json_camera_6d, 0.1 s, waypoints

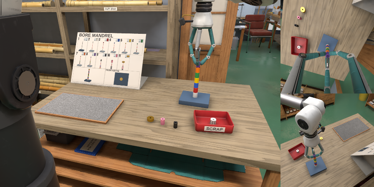R 249 -133 866, 3 90 43, 46 -40 79, 11, tips 0 -11 199, 10 7 199, -10 6 199. Camera 1210, -2 -90 -43
{"arm": {"position": [0.249, -0.133, 0.866], "rotation": [-0.887, -0.176, 0.427, 0.461, -0.396, 0.794], "gripper": 0.011, "thumb": [0.000, -0.011, 0.199], "index": [0.010, 0.007, 0.199], "middle": [-0.010, 0.006, 0.199]}}

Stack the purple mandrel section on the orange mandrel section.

{"arm": {"position": [0.249, -0.132, 0.867], "rotation": [-0.875, -0.187, 0.447, 0.483, -0.390, 0.784], "gripper": 0.012, "thumb": [0.000, -0.012, 0.199], "index": [0.012, 0.007, 0.199], "middle": [-0.012, 0.007, 0.199]}}
